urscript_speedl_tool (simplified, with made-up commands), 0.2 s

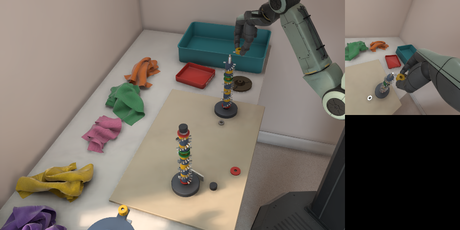R 210 644 1036, -18 98 -5, -26 0 96, 12, tips 19 34 149, 21 76 150, 8 53 76, -13 51 68. Camera 960, -3 68 73, 100 5 0

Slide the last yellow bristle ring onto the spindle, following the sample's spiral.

speedl(in_tool([0.014, 0.005, 0.003, 0.01, 0.00, -0.02]), a=5)
rq_move(255)
set_thumb([0.000, 0.000, 0.000])
set_index([0.000, 0.000, 0.000])
set_middle([0.000, 0.000, 0.000])
set_ring([0.000, 0.000, 0.000])
